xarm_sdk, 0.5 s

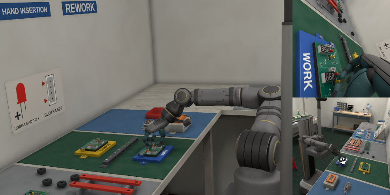R 494 -160 22, 22 -5 -98, 67 74 11, 5, tips 14 27 91, 15 51 91, 5 37 62. Camera -210 995 527, 51 -83 -23, -86 -51 -7
arm.set_servo_cartesian([494.0, -160.1, 22.1, 173.5, 10.9, 136.5])
arm.set_gripper_position(49)
arm.move_thumb(14.5, 26.8, 90.5)
arm.move_index(15.2, 51.5, 91.4)
arm.move_middle(5.2, 36.6, 61.7)

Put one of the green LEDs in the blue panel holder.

arm.set_servo_cartesian([507.2, -157.7, 38.7, 174.5, 11.0, 121.9])
arm.move_thumb(14.6, 26.9, 90.5)
arm.move_index(15.2, 51.4, 91.3)
arm.move_middle(5.2, 36.5, 62.6)
